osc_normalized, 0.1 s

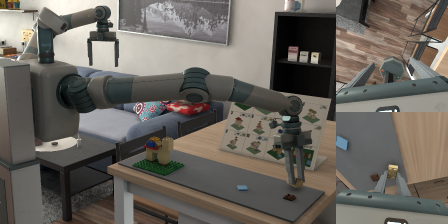R 509 -886 934, -8 -25 -97, 95 -32 0, 30. L 518 267 1204, 0 0 -100, 58 -82 0, 128. Base. Camera -783 -1595 1546, 67 70 -26, 73 -69 1

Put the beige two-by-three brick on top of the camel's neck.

[-0.041, 0.076, 0.040, 0.000, -0.003, -0.107, 1.00, 0.000, 0.000, 0.000, 0.000, 0.000, 0.000, -1.00, 0.000, 0.000, 0.000]
